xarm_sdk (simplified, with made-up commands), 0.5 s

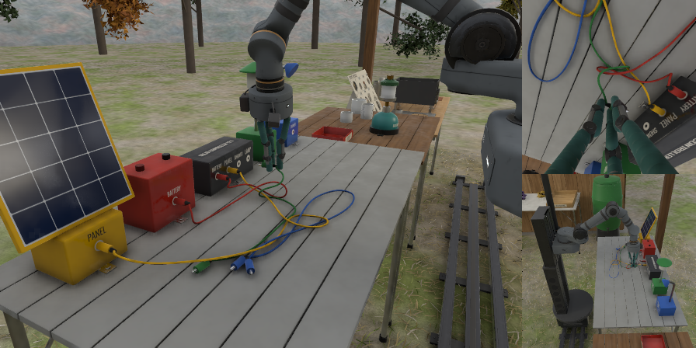R 592 -140 870, 3 -19 -98, 32 93 -17, 15. Base. Camera 217 681 1195, 42 -83 -36, -89 -45 0
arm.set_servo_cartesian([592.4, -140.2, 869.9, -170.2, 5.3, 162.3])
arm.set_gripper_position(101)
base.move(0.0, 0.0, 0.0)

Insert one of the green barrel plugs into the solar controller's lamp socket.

arm.set_servo_cartesian([618.2, -208.8, 862.8, -167.7, 6.7, 149.4])
arm.set_gripper_position(0)
